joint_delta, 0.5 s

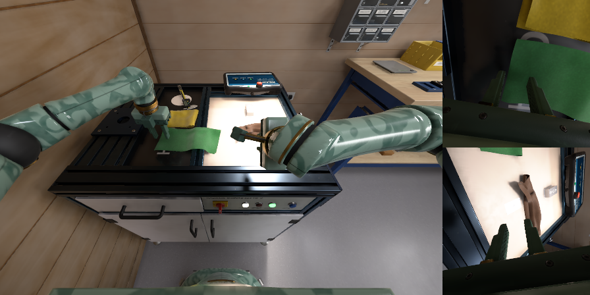R joints 96 36 -89 140 87 -125 52, 454 -115 1018, 71 0 -71, 71 0 71, 27. L joints 87 37 -77 78 116 -111 73, 580 236 923, 1 -2 -100, -7 -100 2, 37. Torso joints 295. Base. Head 0 49. Camera 162 0 1327, 66 0 -75, 0 -100 0

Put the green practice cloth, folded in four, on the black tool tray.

R500499500499501500500500 L495497499496493504496500 B500500500 E500500
